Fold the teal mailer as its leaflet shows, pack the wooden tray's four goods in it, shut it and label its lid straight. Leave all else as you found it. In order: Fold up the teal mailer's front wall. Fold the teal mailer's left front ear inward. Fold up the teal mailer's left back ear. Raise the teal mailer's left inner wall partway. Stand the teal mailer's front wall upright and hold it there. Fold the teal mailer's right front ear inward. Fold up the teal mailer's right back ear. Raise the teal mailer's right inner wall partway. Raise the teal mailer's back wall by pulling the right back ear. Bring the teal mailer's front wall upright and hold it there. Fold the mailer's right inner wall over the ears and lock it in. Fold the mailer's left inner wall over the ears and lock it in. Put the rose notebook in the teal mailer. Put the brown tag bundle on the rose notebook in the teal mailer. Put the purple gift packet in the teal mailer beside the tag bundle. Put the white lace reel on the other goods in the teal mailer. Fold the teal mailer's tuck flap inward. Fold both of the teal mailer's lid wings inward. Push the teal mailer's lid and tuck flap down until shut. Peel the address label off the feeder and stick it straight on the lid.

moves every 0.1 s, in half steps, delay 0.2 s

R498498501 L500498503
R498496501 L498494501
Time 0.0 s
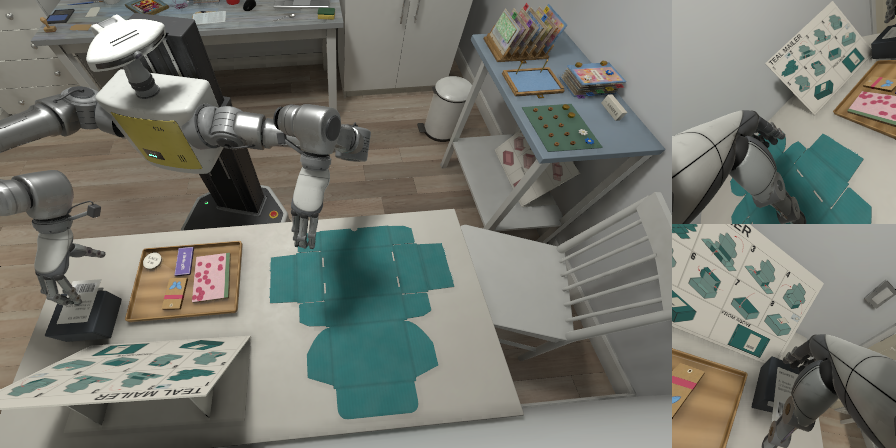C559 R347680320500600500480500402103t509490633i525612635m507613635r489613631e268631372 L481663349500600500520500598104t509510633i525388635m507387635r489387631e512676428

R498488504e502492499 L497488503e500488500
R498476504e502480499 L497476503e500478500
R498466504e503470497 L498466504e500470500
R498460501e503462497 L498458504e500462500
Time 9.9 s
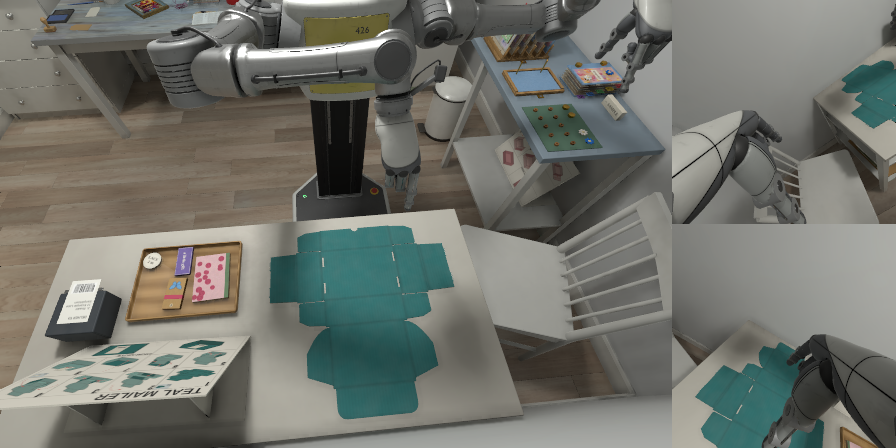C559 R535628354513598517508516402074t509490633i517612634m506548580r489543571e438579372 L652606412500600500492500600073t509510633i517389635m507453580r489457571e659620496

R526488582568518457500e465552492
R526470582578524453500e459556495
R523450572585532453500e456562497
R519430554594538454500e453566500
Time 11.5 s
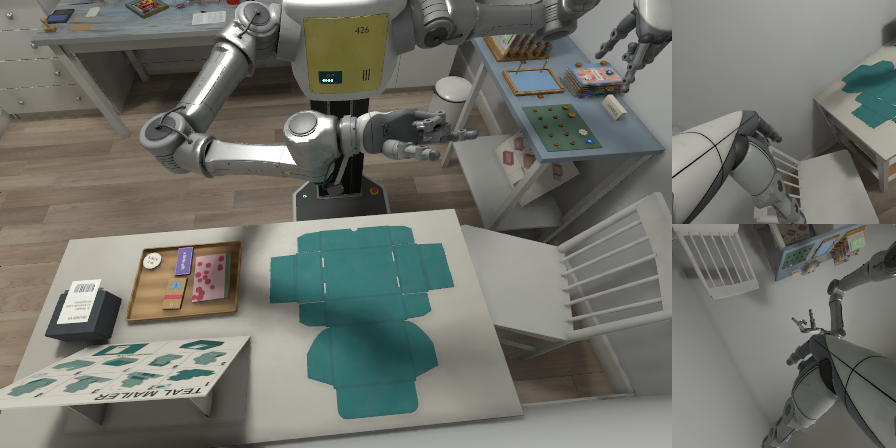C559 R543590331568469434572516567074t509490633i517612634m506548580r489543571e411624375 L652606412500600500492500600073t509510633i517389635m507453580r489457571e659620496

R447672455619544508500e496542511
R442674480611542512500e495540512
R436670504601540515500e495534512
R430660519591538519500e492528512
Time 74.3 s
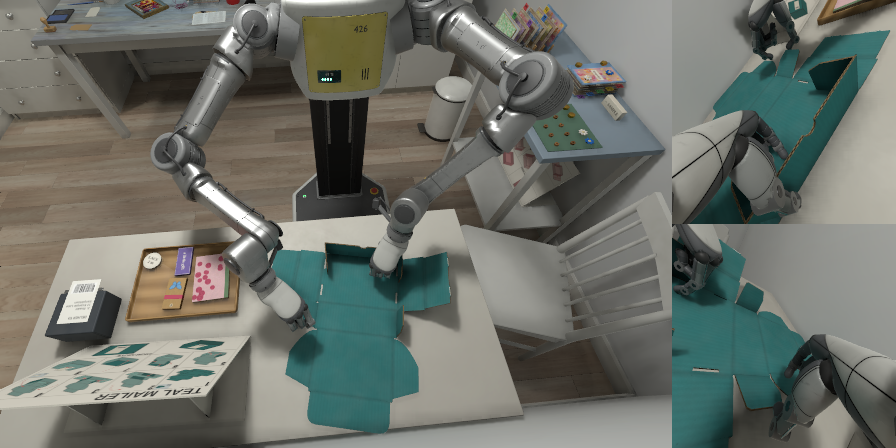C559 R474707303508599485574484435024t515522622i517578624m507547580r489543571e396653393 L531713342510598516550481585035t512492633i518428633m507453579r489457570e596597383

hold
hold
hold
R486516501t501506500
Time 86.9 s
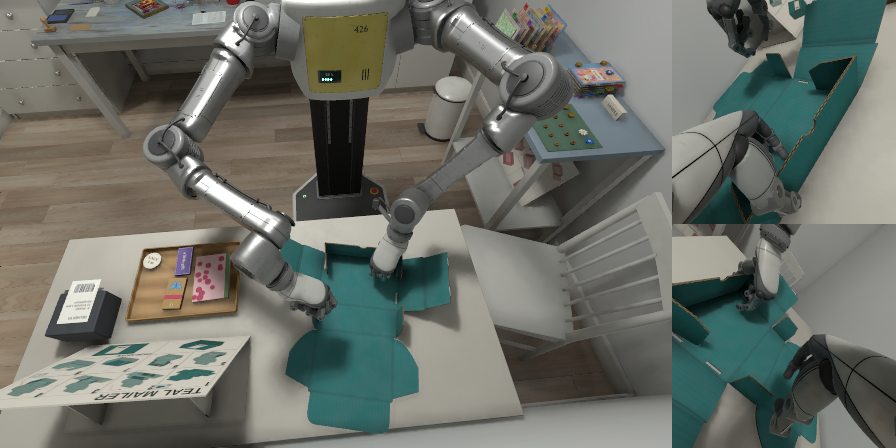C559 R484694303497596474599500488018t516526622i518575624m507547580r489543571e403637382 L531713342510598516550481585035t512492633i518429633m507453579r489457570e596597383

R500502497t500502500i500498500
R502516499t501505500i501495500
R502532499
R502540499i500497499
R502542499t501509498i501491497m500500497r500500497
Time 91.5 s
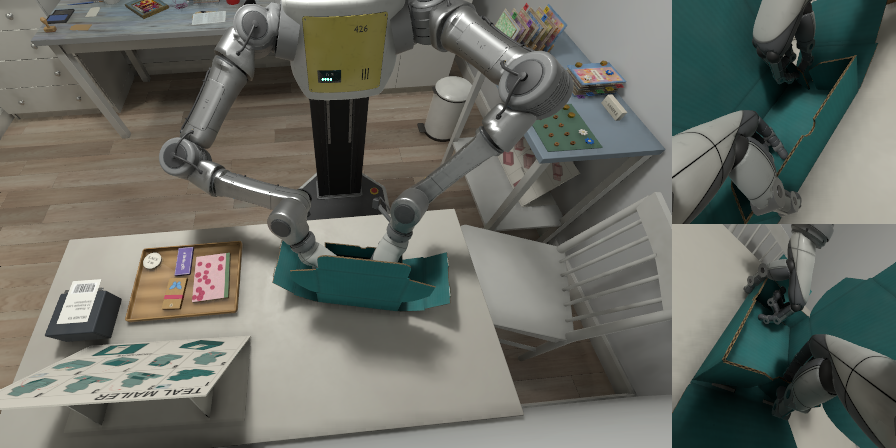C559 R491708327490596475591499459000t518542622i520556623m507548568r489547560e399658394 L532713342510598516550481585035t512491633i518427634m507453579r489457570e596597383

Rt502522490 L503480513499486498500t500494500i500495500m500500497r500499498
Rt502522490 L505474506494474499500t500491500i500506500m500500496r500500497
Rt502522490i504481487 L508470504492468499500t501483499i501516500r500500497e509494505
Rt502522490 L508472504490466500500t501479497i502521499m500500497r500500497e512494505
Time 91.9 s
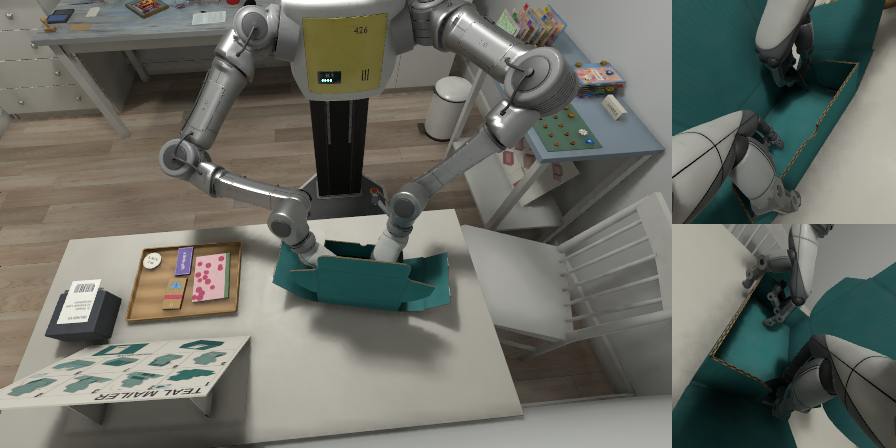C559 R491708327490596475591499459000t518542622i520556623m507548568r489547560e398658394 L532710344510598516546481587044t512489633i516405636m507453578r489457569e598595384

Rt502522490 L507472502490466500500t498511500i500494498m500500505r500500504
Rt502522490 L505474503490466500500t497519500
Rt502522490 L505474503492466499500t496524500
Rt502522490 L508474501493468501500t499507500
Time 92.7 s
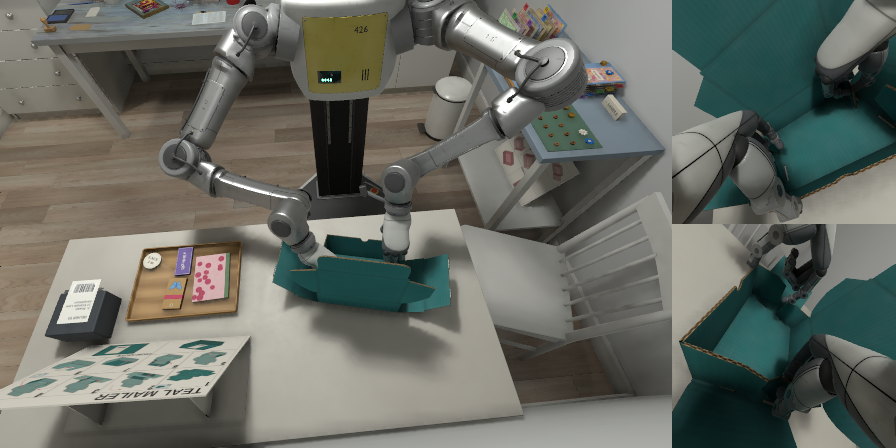C559 R491708327490596475591499459000t518542621i520556623m507548568r489547560e398658394 L534698344503600506499494600049t511495633i516406634m507453580r489457571e602592386

Rt502522490 L511476494492466499500
Rt503522490 L511478494492470499500e482492494
Rt503522490 L507488496494482499500
Rt503522490 L503496500
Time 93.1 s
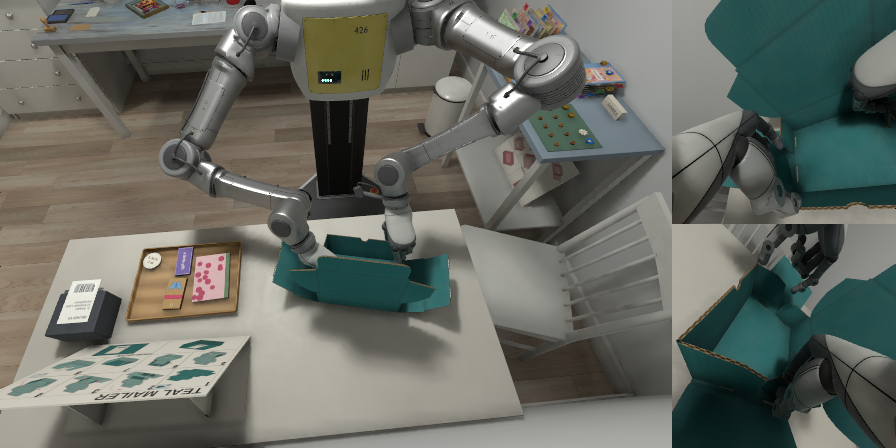C559 R491708327490596475591499459000t518542621i520556623m507548568r489547560e398658394 L537692343502600500473501596047t512492633i516406634m507453580r489457571e600591386

Rt503522490 L501500502500498500500
Rt503522490
Rt503522490
Rt503522490 Lt499505501i500492499m500499505r500500501
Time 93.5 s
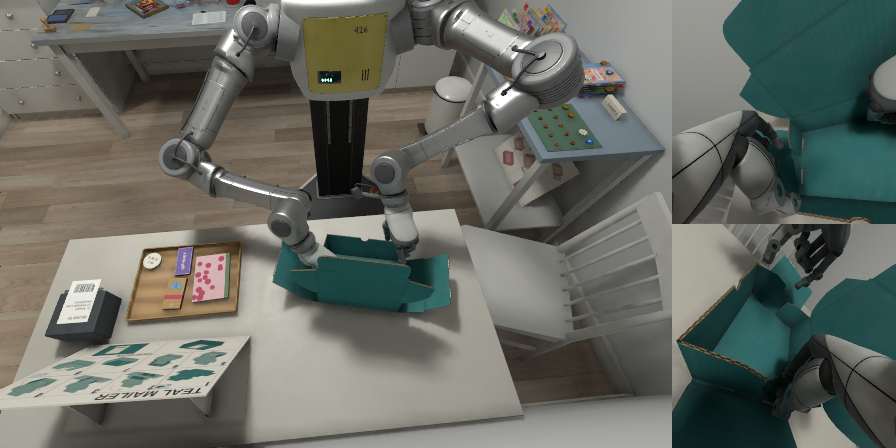C559 R491708327490596475591499459000t518542621i520556623m507548568r489547560e399658394 L537690342502600497465503594047t512492633i516406634m507453580r489457571e599590386

Rt503522490 Lt497521499i503475493m498485525r499499514
Rt503522490 Lt495534492i506461484m498449540r497475542
Rt503522490 Lt496536484i507464481m500416527r497426545
Rt503522490 Lt497526483i505479487m502427507r500405519
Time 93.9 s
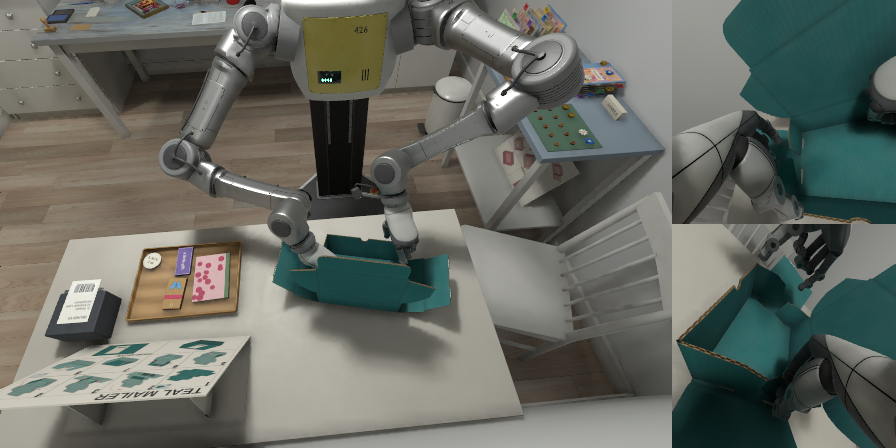C559 R491708327490596475591499459000t518542621i520556623m507548568r489547560e398658394 L537690342502600497465503594073t509506634i518389631m506446598r489457581e599590385

Rt503522490 Li503489491m502459493r502428494
Rt503522490 Lm501482492
Rt503522490 Lt500503497r501491494
Rt503522490 Lt500498501i500502502m500499501r500501502
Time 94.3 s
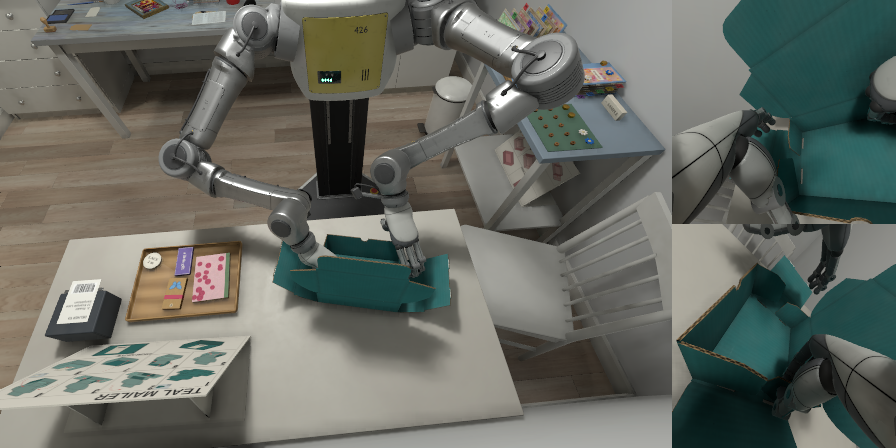C559 R491708327490596475591499459000t518542621i520556623m507548568r489547560e398658394 L537690342502600497465503594104t506538616i524359613m506364616r488362612e599590385

Rt503522490 L501506502496500498500t501494504i500506506m500506506r500506506
Rt503522490 L501510502493500498500t501492508i500509509m500510509r500509509
Rt503522490 L501512502494502499500t501489509i500511509m500511509r500510509
Rt503522490 L503510500494502499500i500511509m500510508
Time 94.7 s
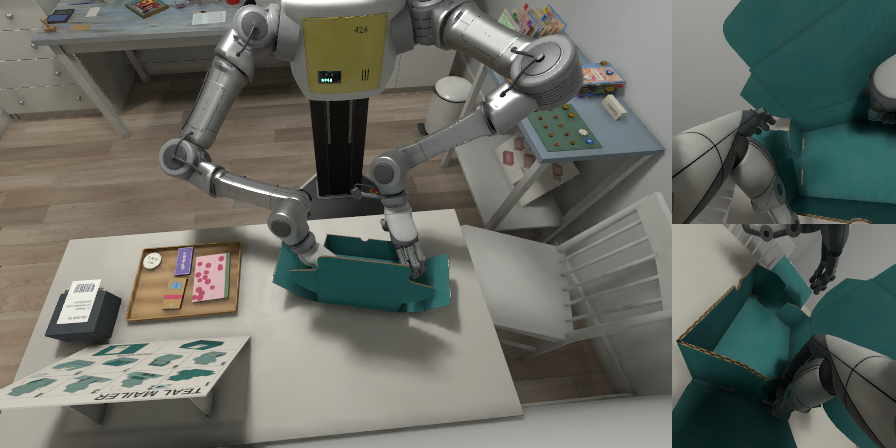C559 R491708327490596475591499459000t518542621i520556623m507548568r489547560e398658394 L537691342503600495465505594104t506535618i525362616m507363617r488362614e599591385

Rt503522490 L503510500493500498500i500505504m500504504r500505504
Rt503522490 L501512502493500498500i500504504m500503503r500504503
Rt503522490 L501512502492500499500
Rt503522490 L501512502492500499500
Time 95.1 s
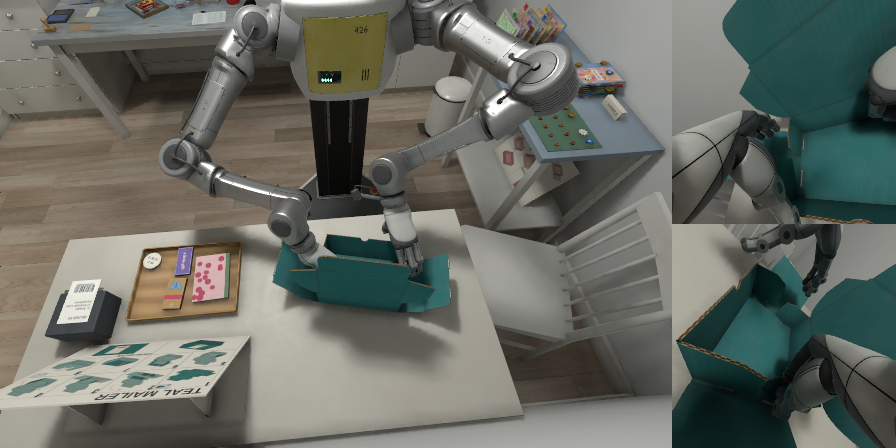C559 R491708327490596475591499459000t518542621i520556623m507548568r489547560e398658394 L538694342504600491466510593104t507526625i525372625m507373626r489371622e598594385

Rt503522490 L501512502493502498500
Rt503522490 L503512500493502498500
Rt503522490 L503512500493500498500t499502499i500502500m500501500
Rt503522490 L503512503494500499500t499496502i500505502m500503501e504524499
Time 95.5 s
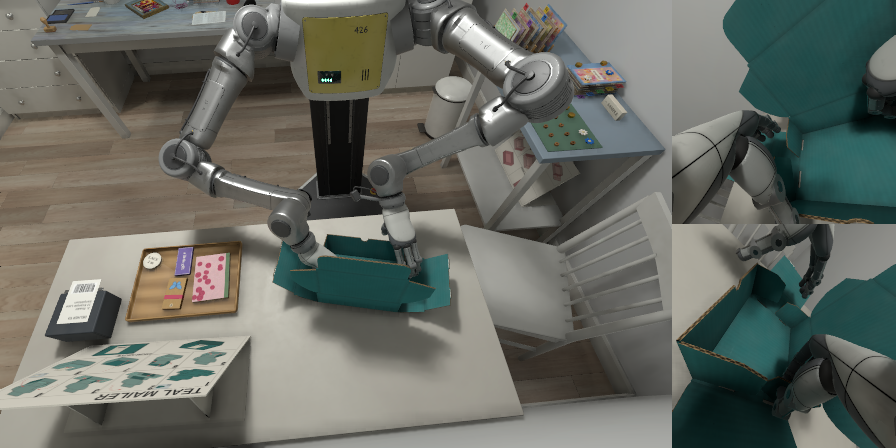C559 R491708327490596475591499459000t518542621i520556623m507548568r489547560e398658394 L538696342505599485467516593104t507525627i524374627m507374627r489374623e598598384

Rt503522490 L501512502494500499500t500498500i500499499m500499500e508534501
Rt503522490 L503512500494500499500m500499500e507536502
Rt503522490 L501508489
Rt503522490 L498504478500502500500
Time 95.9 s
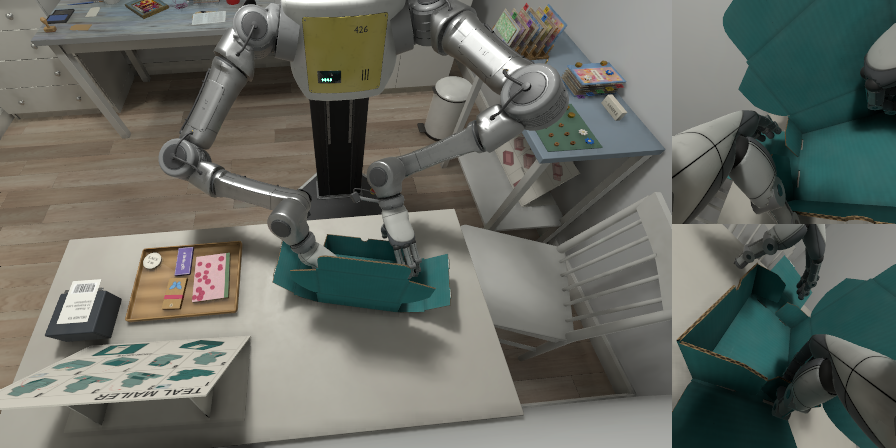C559 R491708327490596475591499459000t518542621i520556623m507548568r489547560e399658394 L538699342506598481467520592104t507523627i524376627m507375628r489374623e599603384

Rt503522490 L498500473503502500500
Rt503522490 L498500473
Rt503522490 L498498476504500502500t500501500
Rt503522490 L499498480504502502500
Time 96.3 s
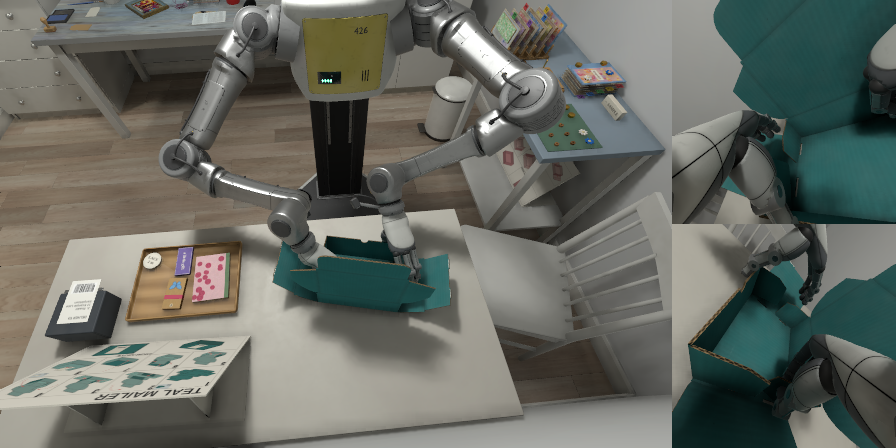C559 R491708327490596475591499459000t518542621i520556623m507548568r489547560e398658394 L538700337506598481468520593104t507523626i525374626m507374628r489374623e599605384

Rt503522490 L499498483504502502500t500501500
Rt503522490 L499498486504502502500
Rt503522490 L500496490
Rt503522490
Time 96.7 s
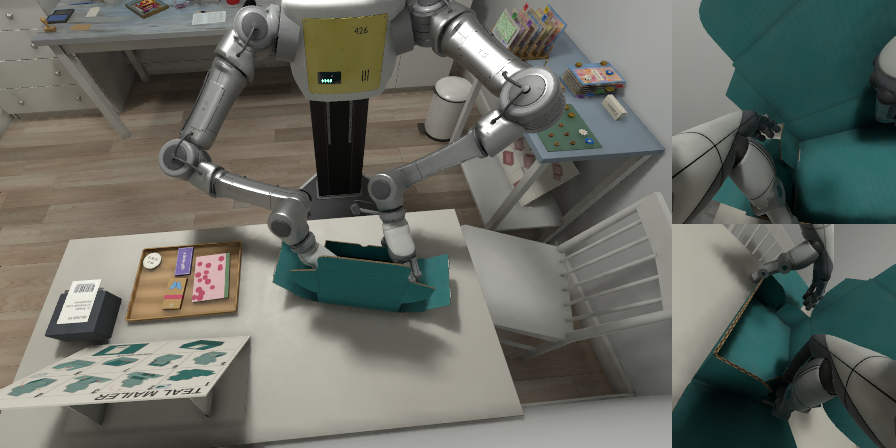C559 R491708327490596475591499459000t518542621i520556622m507548568r489547560e398658394 L537700333504599485468516594104t507524626i525374626m507374628r489374623e599604384

Rt503522490 Lt500499500
Rt503522490
Rt503522490 Lt500499500
Rt503522490
Rt503522490 L500500500503500500500
Rt503522490i504481488 L499502498510500500500e489488496
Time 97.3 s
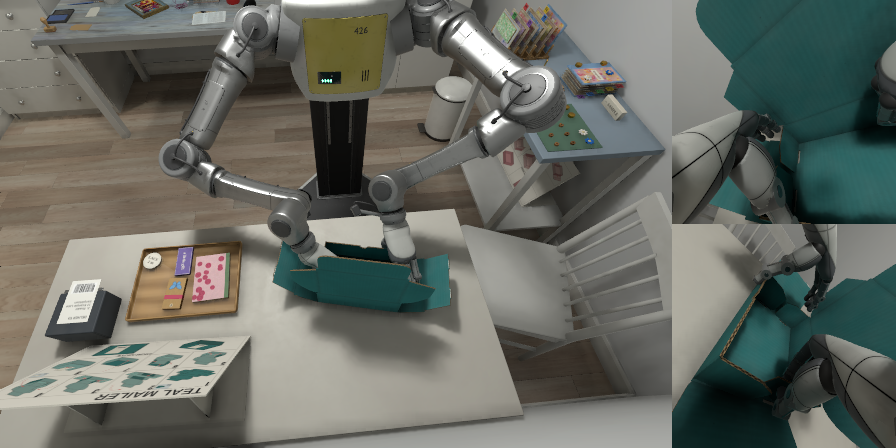C559 R491708327490596475591499459000t518542621i520556622m507548568r489547560e398658394 L537699332504599485469516594104t507523626i525374626m507374628r489374623e599604384

Rt503522490 L499502498514500501500
Rt503522490 L499502498511500501500
Rt503522490 L500502500
Rt503522490 L500506500
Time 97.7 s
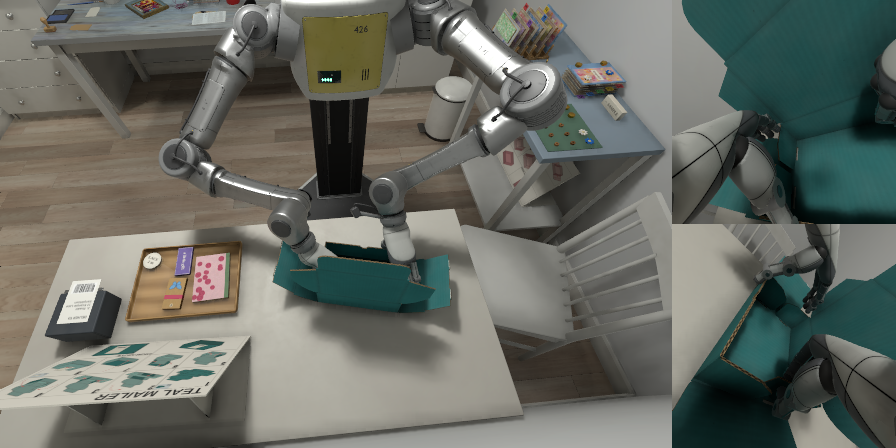C559 R491708327490596475591499459000t518542621i520556623m507548568r489547560e399658394 L537700332504600492469509595104t507523626i525374626m507374628r489374623e598602383

Rt503522490 L501514502t500501500
Rt503522490 L501518502
Rt503522490 L501518502i501501501
Rt503522490 L503516500i501502502
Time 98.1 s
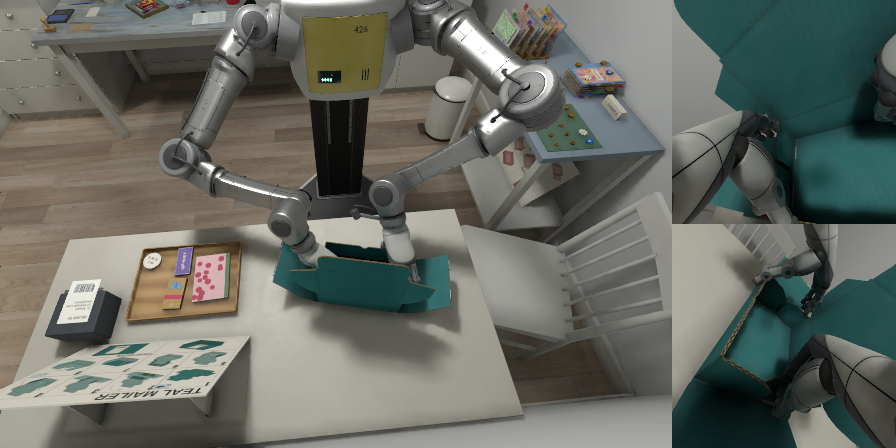C559 R491708327490596475591499459000t518542621i520556623m507548568r489547560e399658394 L537701332504600492469509595104t507524626i524373626m507374628r489374623e597603383

Rt503522490 Li502504502
Rt503522490
Rt503522490 L504512499t500499500i501506503
Rt503523490 Li501506503
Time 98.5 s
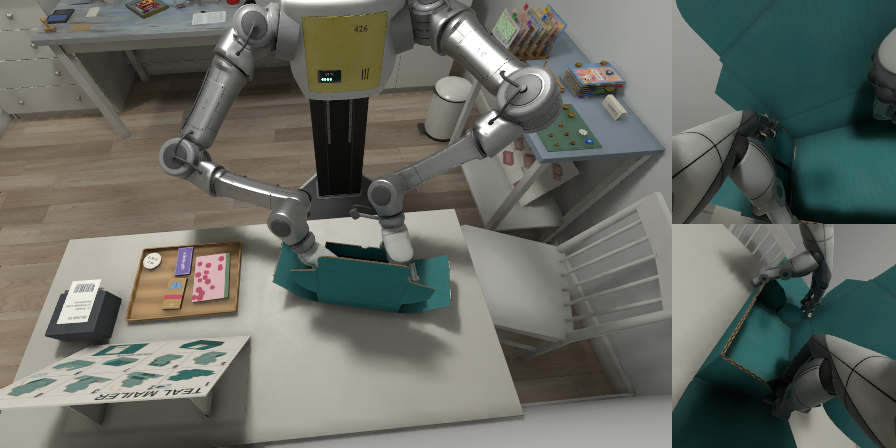C559 R491708327490596475591499459000t518542622i520556623m507548568r489547560e399658394 L537702332504599490469511594104t507524626i524371625m507374628r489374623e597604383

Rt503523490
Rt504525488i505479486 Li502507504
R500506500t504526487i505478485 Li502508504
R500498500t503520491i504482489
R500498500t501507498i501494497 Li502509504
Rt500499500i500500499
Ri500501500 Li501510505
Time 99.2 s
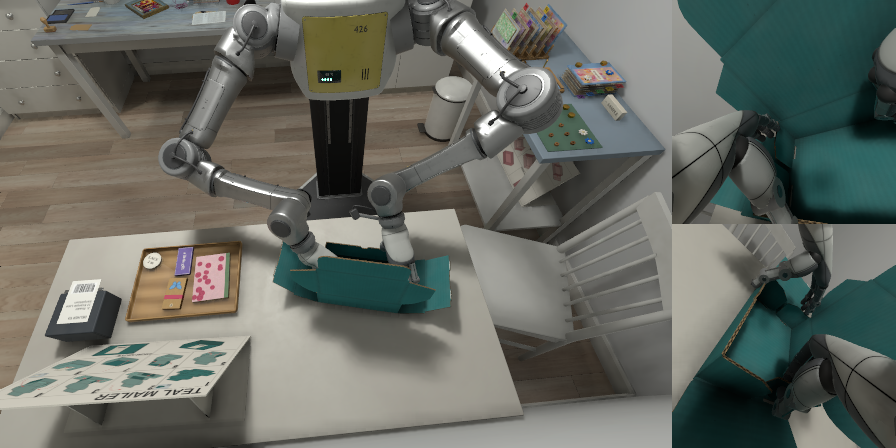C559 R491708327490596476591499459000t518543622i520556623m507548568r489547560e399657394 L537702332504599489469512594104t507523626i525372625m507374628r489374623e597605383

Rt500499500i500501500 Lt500501500i501511505
Rt500499500i500501500
Rt500497500i500503500 Li501512505
Rt499496499i499504499
Li500513505
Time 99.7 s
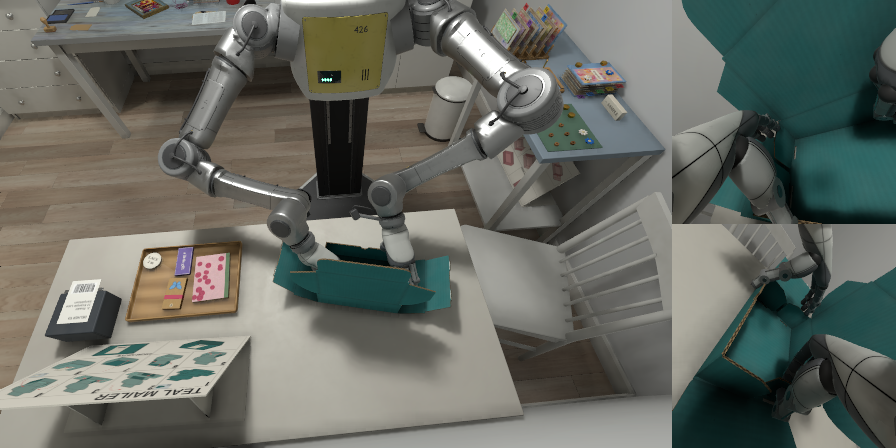C559 R491708327490597476591499460000t518540622i520558623m507548568r489547560e398657394 L537702332504599489469512594104t507524626i525372626m507374628r489374623e597604383

Rt500499500i500501500
R500498500t500498501i500503501m500499502r500499502 Lt500501500i500512504m500498498r500498499
R493494504t499494501i499507501m500499506r500498506 Lt500503499i500510503m500497497r500497498
R485488507t499493500i499509501m500498508r500497507 L504516505i500510503
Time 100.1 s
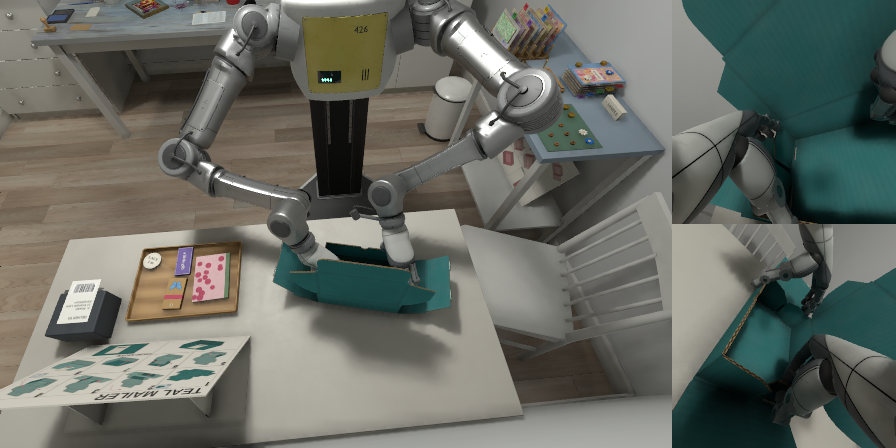C559 R491708327490596476591499460002t517537621i519562622m507548568r489547560e398657394 L537702332504599489469512594104t507525626i525372626m507374628r489374623e597604383

R484478508m500499508r500498507 Lt500502499i500510503
R489462506t500498500m500500506r500499505
R495436504
R497418503m500501502r500500502
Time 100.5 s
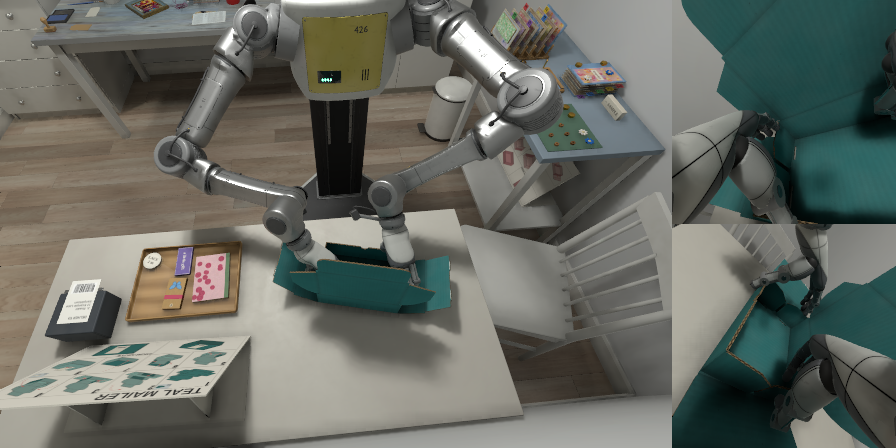C559 R488705328490596476591499460012t516530622i518570624m507546576r489544568e396655395 L537702332504599489469511594104t507527625i525371624m507372625r489371621e597605383

R485420510502500490500
R470432517503502479500 Li500511505
R454450525506502472500
R446462529506500469500
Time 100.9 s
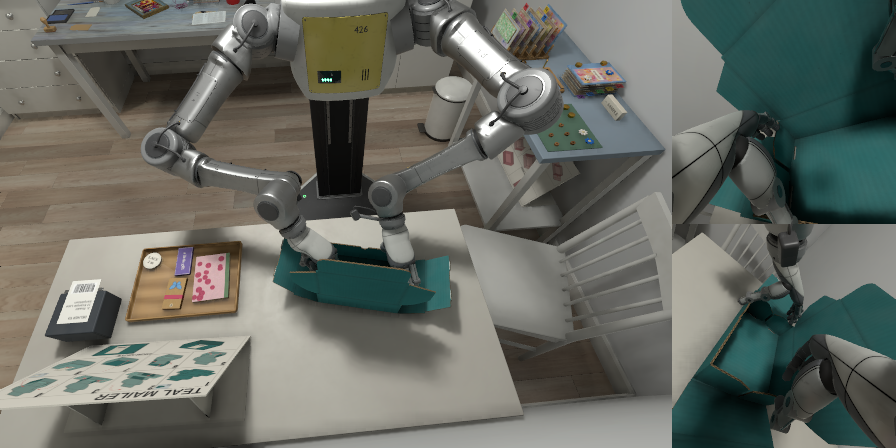C559 R487690329493597476591497460013t516530622i518571624m507547580r489544571e391647394 L537702332504599489469511594104t507527625i525371624m507371625r489371621e597605383

R442472530507500468500
R442476530506500466500 Lt500502499i500511506
R441476533504502468500
R445478530506502469500 Li499512506
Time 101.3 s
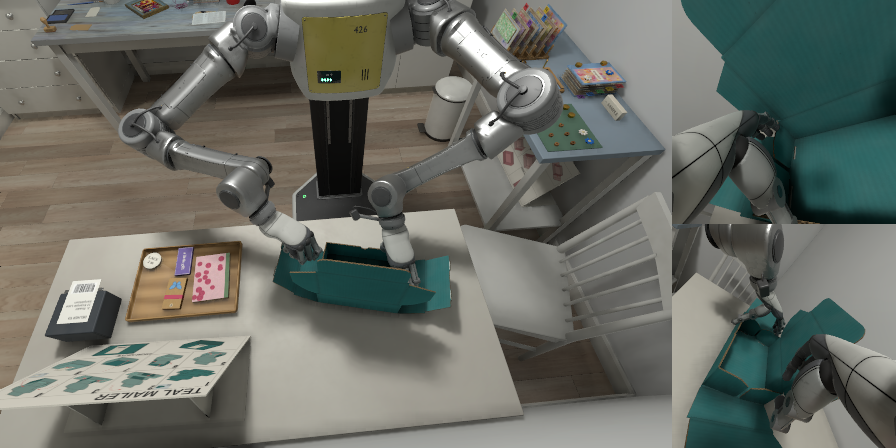C559 R476681335514597479588479458013t516530622i518571624m507547580r489544571e376642406 L537702332504599490469511594104t507527625i525371624m507371625r489371621e597605383

R467486520505500481500
hold
Li500513505
hold
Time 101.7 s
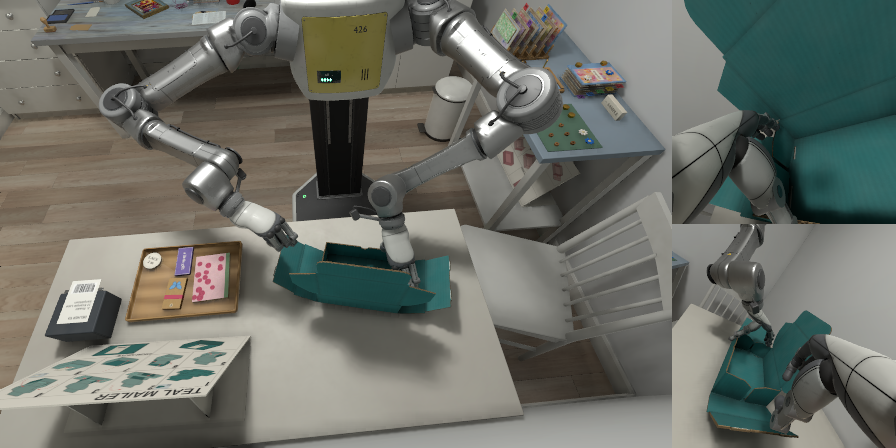C559 R466676341533592482582462457013t516530622i518571624m507547580r489544571e364636419 L537702332504599490469511594104t507527625i525370624m507371625r489371621e597605383

hold
R500500500 Li499513505
Rt500499501i499502502
Rt498493507i498511508
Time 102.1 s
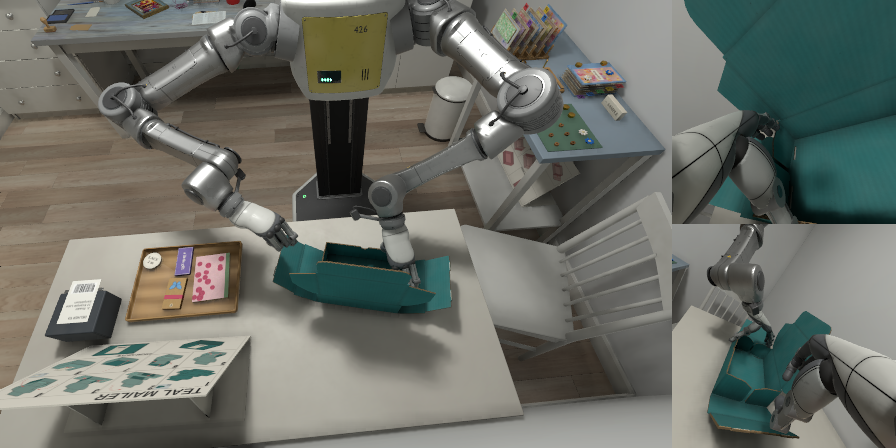C559 R466677341534593482582462457013t516530622i518571624m507547580r489544571e364636419 L537702332504599489469511594104t507527625i525371624m507371625r489371621e597605383

Rt496479512i498525512 Li499514506
Rt494467510i499530509
Rt495470503i501524502
Ri501515498
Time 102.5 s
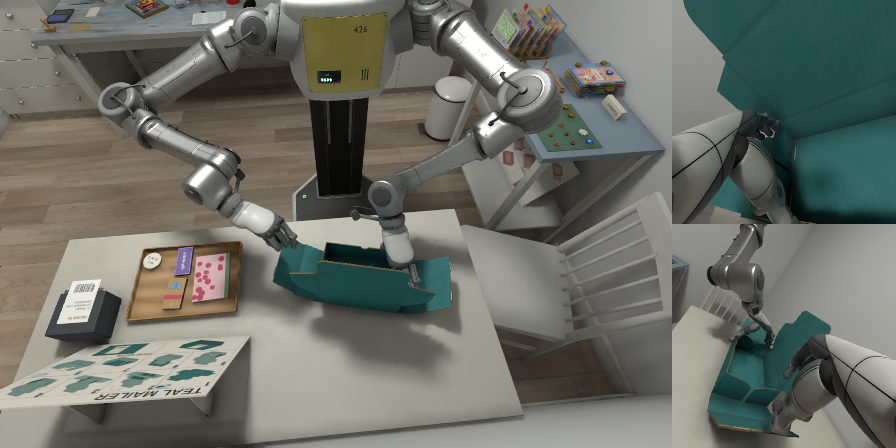C559 R466677341533593482582462457028t514522630i516585633m507547580r489544571e364635419 L537702332504599489469511594104t507527625i525371624m507371625r489371621e597605383

Rt499491498 Li500514506
hold
hold
R481512505497500497500t501507501i500495501
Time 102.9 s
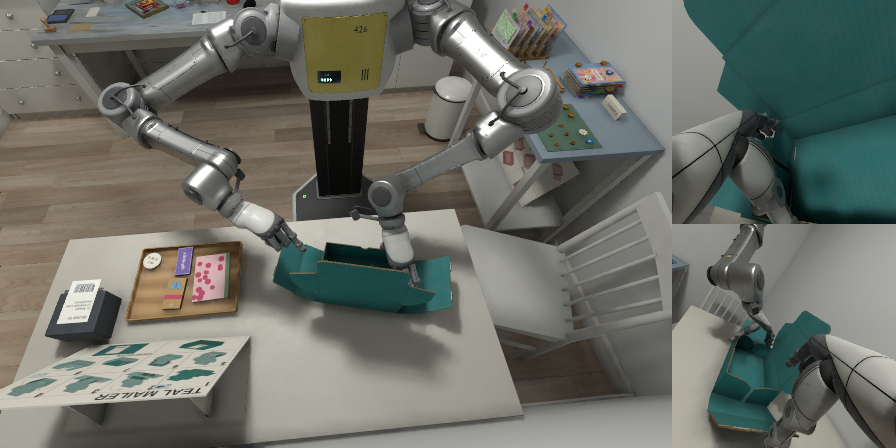C559 R466677341533593482582462457071t509492633i517610635m507547580r489544571e364635419 L537702332504599489469511594104t507527625i525371624m507371625r489371621e597605383

R459524510495500491500t502510501i500492501
R451528512494500487500t502512500i500490500 L502514506i499515506
R449530511494498489500t502510500i500490500
R452532511495498491500t502510500i500490500
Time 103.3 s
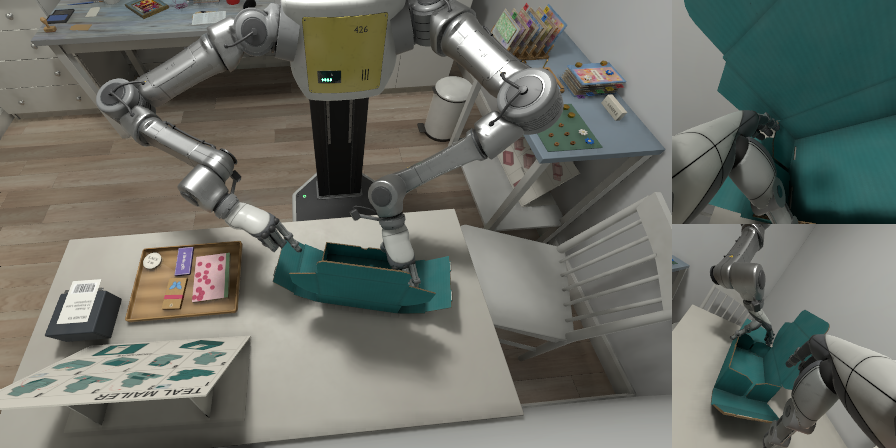C559 R462679342536591481581459458064t510496634i517606636m507547580r489544571e362634423 L537702332504599489469512594104t507527625i525371624m507371625r489371621e597605383

R452530511495498488500t502510500i500490500 Li500515506
R455532511495498488500t502510500i500489500
R459536510494498489500t500505500i500495500
R472544507494498489500t501518498i501482498m500500497r500500498
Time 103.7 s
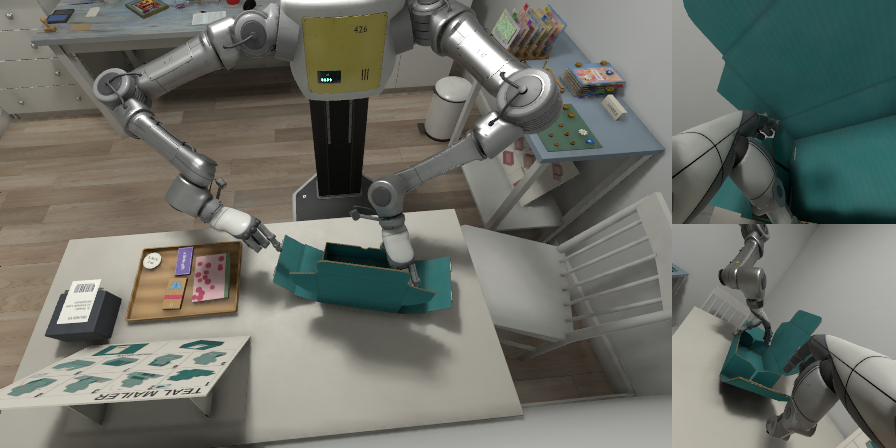C559 R451686344544587477577450460045t512509634i517593635m507547580r489544571e358634432 L537702332504599489469512594104t507527625i525371624m507371625r489371621e597605383

R485552504495500491500t500499500i500498500m500500501r500500501
R498558501495500491500t500502500i500496500m500500501r500500501
R506554501495500491500t499494501i499507501r500500501e529568510
R507532499498500494500
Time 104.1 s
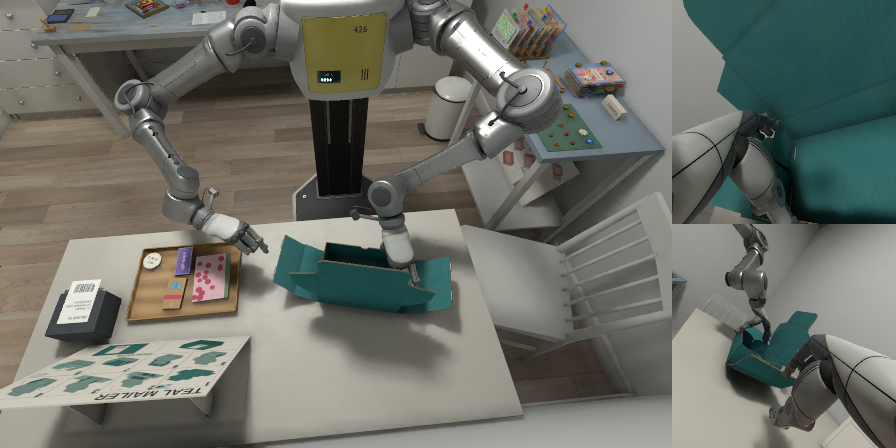C559 R445695346551582474573442463024t514522633i517579635m507547579r489544570e360649441 L537702332504599489469512594104t507527625i525371624m507371625r489371621e597605383

R504510499 Li500516506
R503500500t500499500
hold
hold
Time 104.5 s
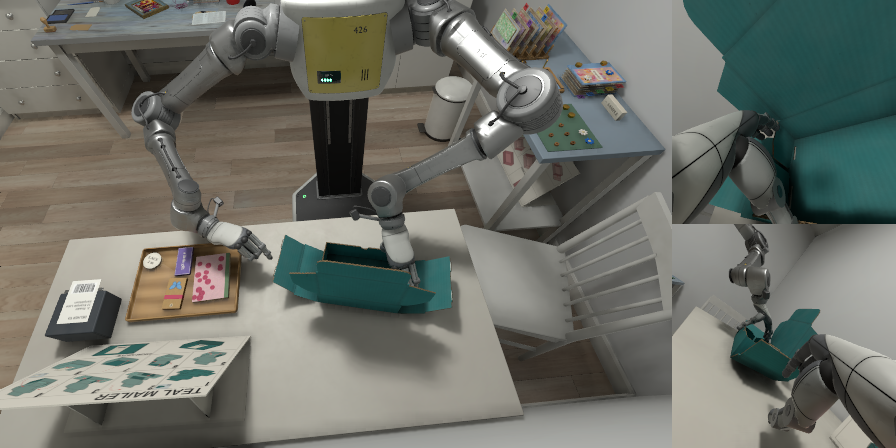C559 R446703345555579472570438465033t513517634i516585636m507547580r489544571e364659443 L537702332504599489469512594104t507527625i525371624m507371625r489371621e597605383

hold
R503496503
hold
hold
hold
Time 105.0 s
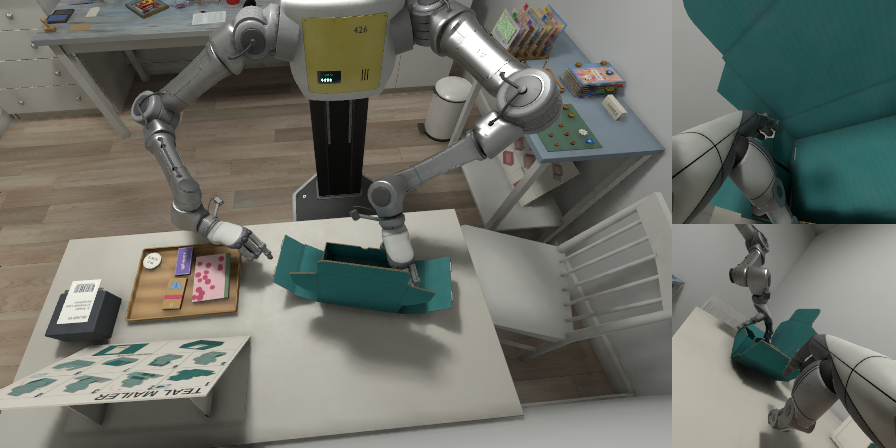C559 R446702346555579472570438465034t513516634i516585636m507547580r489544571e364658443 L537702332504599489469512594104t507527625i525371624m507371625r489371621e597605383

R510496497
R521494493
R540492492
R556490493500498500500
R566468489500492500500
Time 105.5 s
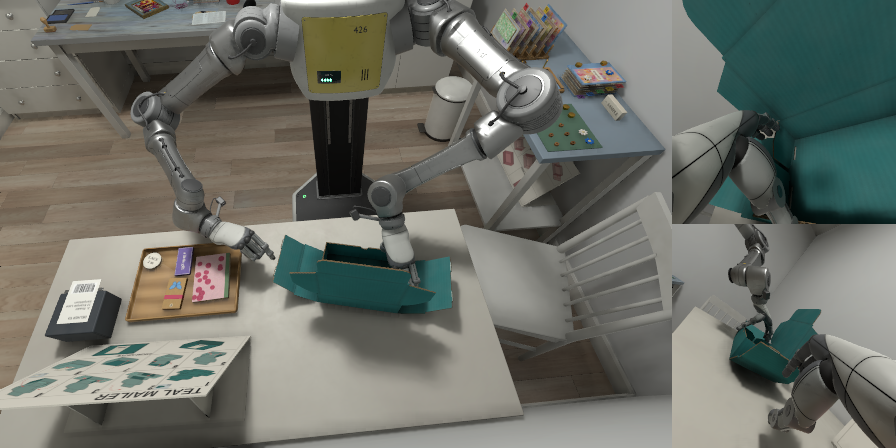C559 R448702345555579472570438465034t513516634i516585636m507547580r489544571e364658441 L537702332504599489469512594104t507527625i525372624m507371625r489371621e597605383

R569446487500484500500e514480439
R577442483498478501500e525484427
R586454478500474500500e542500419
R587472477500472500500e556516420
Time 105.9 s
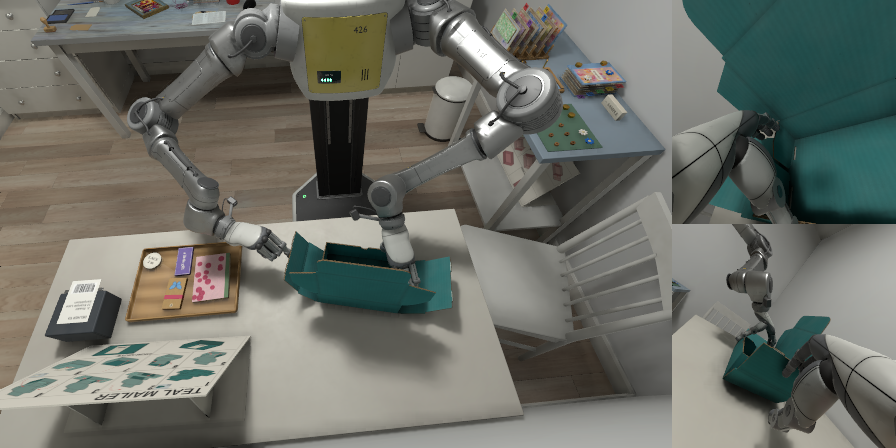C559 R462694342557579477573438471034t513516634i516585636m507547580r489544571e366656432 L537702332504599489469512594104t507527625i525372624m507371625r489371621e597605383

R582488479500474500500e562524428
R575504484500480500500e559526443 Li500515506
R569520487500488500500i500502500e556526454
R558540491500494500500e550530469
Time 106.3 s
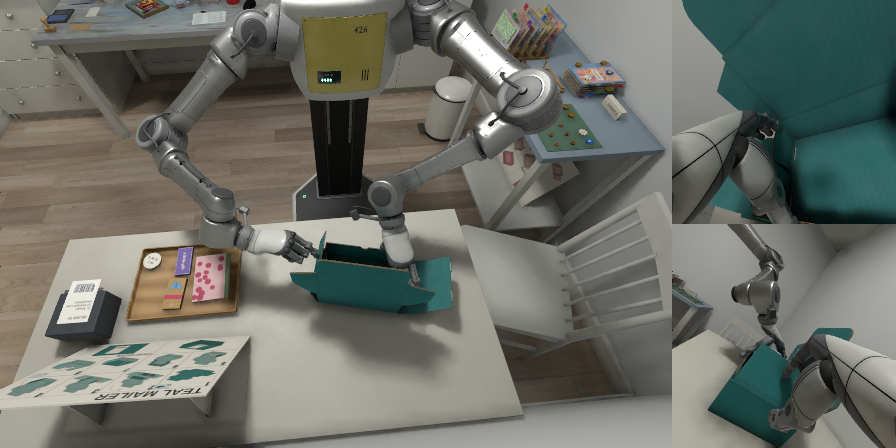C559 R480689338560579488577438485033t513516634i516585636m507547580r489544571e377657415 L537702332504599489469512594104t507527625i525372624m507371625r489371621e597605383

R545550494500498503500e540528480
R533540499501500517500e519494476
R524524504504500530500e505454459
R517512504504502536500e500434450
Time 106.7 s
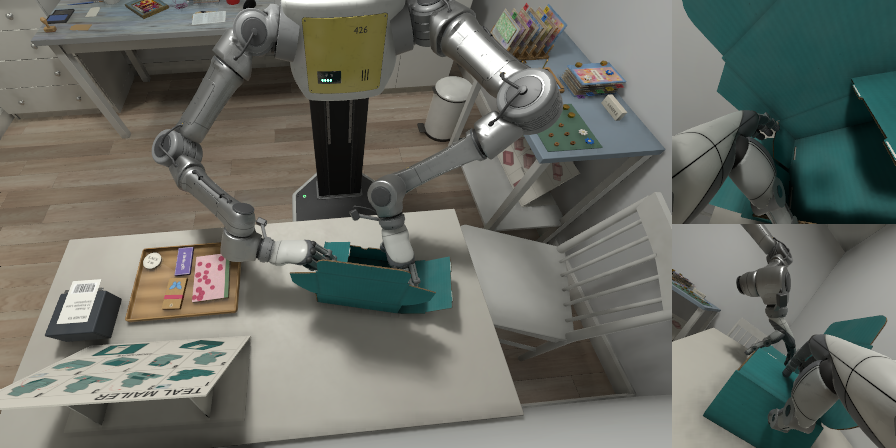C559 R491698336560580492579440488034t513516634i516586635m507547580r489544571e387663408 L537702332504599489469512594104t507527625i525372624m507371625r489371621e597605383

R513510500505502537500i500499500 L504514505
R512508498505500537500t501507499i501493499
R510508500503500539500t501508499i501493499m500500498r500500498
R508510501503500539500t500508499i500494500m500500497 Li500514506
